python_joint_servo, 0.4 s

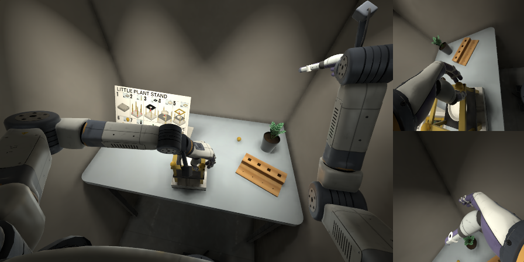R joints 46 13 -6 109 -5 -95 84, 678 -270 1321, 74 34 -57, 42 -91 0, 96, tips 15 -12 123, 21 106 124, 4 106 125, -13 107 122, -28 104 102. L joints 69 44 -95 118 52 -46 25, 441 52 1007, 0 1 -100, -53 85 1, 30, tips 15 -24 124, 24 -69 125, 7 -69 125, -10 -40 66, -22 -39 59. Torso joints 860. Base. Camera 127 16 1569, 65 13 -75, 19 -98 0
right.servo_j([0.810, 0.219, -0.106, 1.901, -0.089, -1.652, 1.471])
right.gripper.move(0.096)
right.move_thumb(0.015, -0.012, 0.123)
right.move_index(0.021, 0.106, 0.124)
right.move_middle(0.004, 0.106, 0.125)
right.move_ring(-0.013, 0.107, 0.122)
right.move_little(-0.028, 0.104, 0.102)
left.servo_j([1.200, 0.775, -1.656, 2.064, 0.908, -0.804, 0.442])
left.gripper.move(0.030)
left.move_thumb(0.015, -0.024, 0.124)
left.move_index(0.024, -0.069, 0.125)
left.move_middle(0.007, -0.069, 0.125)
left.move_ring(-0.010, -0.040, 0.066)
left.move_little(-0.022, -0.039, 0.059)
torso.move(0.860)
base.move(0.000, 0.000, 0.000)

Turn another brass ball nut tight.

right.servo_j([0.810, 0.219, -0.106, 1.900, -0.091, -1.651, 1.471])
left.servo_j([0.923, 0.621, -1.438, 2.170, 0.377, -1.454, 1.276])
left.move_thumb(0.015, -0.023, 0.125)
